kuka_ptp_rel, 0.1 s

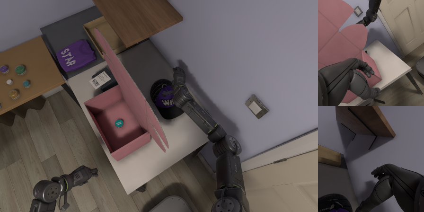R joints 38 45 -25 77 1 -52 68, 678 -483 222, 50 -16 -85, 62 -62 48, 81, tips 12 -10 103, 17 89 104, 3 89 105, -10 90 102, -24 88 86. L joints 58 46 -59 97 100 -71 -49, 495 125 214, 0 -7 -100, -2 100 -7, 35, tips 13 -16 104, 20 -63 105, 6 -63 105, -8 -34 56, -18 -33 50. Torso joints 775. Base. Camera 252 -68 1169, 33 -25 -91, -60 -80 0

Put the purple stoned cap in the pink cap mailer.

R: PTP_REL {A1 -0.05, A2 0.05, A3 0.03, A4 0.10, A5 0.02, A6 -0.03, A7 0.02}
L: PTP_REL {A1 -0.01, A2 0.04, A3 0.01, A4 0.09, A5 -0.01, A6 0.02, A7 0.05}
L: GRIP(35.1)
SET_base({forward 3.7, left -12.4, turn_left 1.32})
